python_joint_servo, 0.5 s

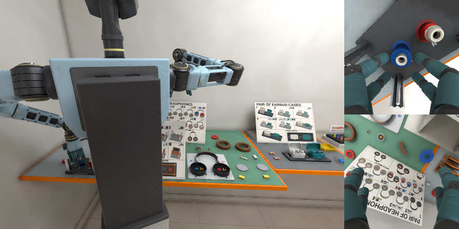R joints 109 94 -90 129 -79 105 127, 332 -361 379, 0 0 -100, 0 100 0, 112, tips 19 -66 131, 19 66 131, -19 66 131, -19 -66 131. L joints 72 59 -117 114 -120 57 -87, 343 242 51, 0 0 -100, -89 -45 0, 37, tips 19 27 131, 19 -27 131, -19 -26 131, -19 26 131. Torso joints 847. Base. Camera -522 27 590, 87 -35 -35, -37 -93 0
right.servo_j([1.897, 1.641, -1.572, 2.253, -1.380, 1.836, 2.208])
right.gripper.move(0.112)
right.move_thumb(0.019, -0.066, 0.131)
right.move_index(0.019, 0.066, 0.131)
right.move_middle(-0.019, 0.066, 0.131)
right.move_ring(-0.019, -0.066, 0.131)
left.servo_j([1.259, 1.028, -2.048, 1.990, -2.094, 0.993, -1.514])
left.gripper.move(0.037)
left.move_thumb(0.019, 0.027, 0.131)
left.move_index(0.019, -0.027, 0.131)
left.move_middle(-0.019, -0.026, 0.131)
left.move_ring(-0.019, 0.026, 0.131)
torso.move(0.847)
base.move(0.000, 0.000, 0.000)

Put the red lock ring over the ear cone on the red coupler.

left.servo_j([1.358, 1.149, -1.966, 2.082, -1.968, 1.117, -1.395])
left.move_index(0.019, -0.026, 0.131)
